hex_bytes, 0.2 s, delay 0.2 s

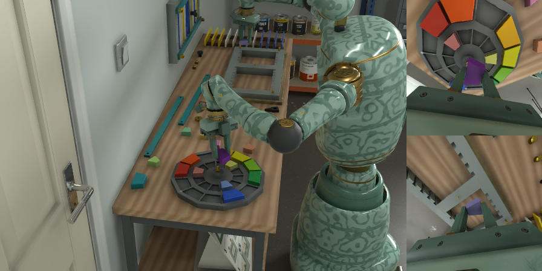R 189 821 2153, 0 100 1, -84 0 55, 32. L 52 875 1306, 9 98 -15, 87 0 50, 36. Base. Camera 973, 0 53 85, 100 1 0

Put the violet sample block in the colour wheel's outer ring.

800800800800800800D4A79A5F58B17CF80B6BFC85800800800
